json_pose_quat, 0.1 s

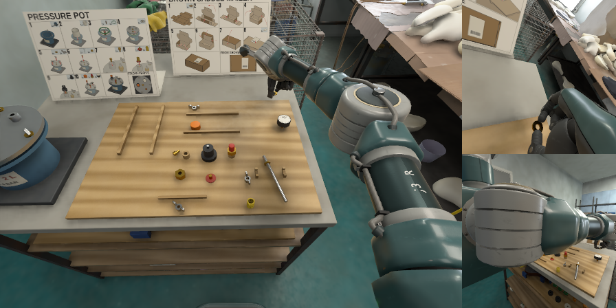R 785 -167 55, 0 0 -100, 78 -63 0, 6, tips 18 32 107, 18 61 108, 7 45 63, -10 42 56, -22 42 51. Base. Head 0 52. Camera 132 -8 539, 62 0 -79, 0 -100 -1
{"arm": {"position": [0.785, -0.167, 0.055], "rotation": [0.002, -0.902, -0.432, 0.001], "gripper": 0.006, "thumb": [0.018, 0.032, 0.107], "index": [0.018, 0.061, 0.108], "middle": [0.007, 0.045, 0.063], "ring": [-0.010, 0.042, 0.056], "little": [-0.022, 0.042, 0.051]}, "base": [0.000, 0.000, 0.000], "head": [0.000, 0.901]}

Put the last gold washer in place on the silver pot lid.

{"arm": {"position": [0.784, -0.164, 0.057], "rotation": [0.000, -0.902, -0.432, 0.001], "gripper": 0.000, "thumb": [0.018, 0.037, 0.104], "index": [0.019, 0.054, 0.105], "little": [-0.021, 0.041, 0.051]}, "base": [-0.008, 0.031, 0.002]}
